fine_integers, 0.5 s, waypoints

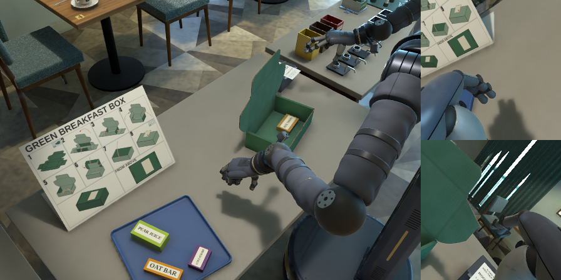R 404 -232 229, 43 20 -88, 79 38 48, 96, tips 16 -12 123, 24 105 124, 7 106 125, -10 40 66, -21 39 60. L 387 349 96, 0 -1 -100, -99 -14 0, 63, tips 15 -8 124, 24 -86 125, 6 -86 125, -10 -40 66, -22 -40 60. Base. Camera 37 1020 1071, 39 -57 -72, -82 -57 0
40443,-23216,22898,14959,23774,5970,9600,1550,-1175,12279,2377,10547,12440,657,10605,12535,-974,4035,6613,-2146,3877,5973,38747,34855,9642,23672,-20612,119,6281,1471,-791,12425,2377,-8559,12534,621,-8585,12545,-961,-3991,6587,-2169,-3952,5956,0,0,0

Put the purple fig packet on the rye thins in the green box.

40466,-23232,22911,14939,23803,5957,9600,1557,-1187,12275,2373,10567,12437,652,10607,12523,-979,3972,6590,-2125,3877,5977,37387,53588,8478,24128,-20032,67,6324,1455,-774,12423,2381,-8628,12535,625,-8550,12542,-963,-3983,6586,-2131,-3958,5895,19,0,1
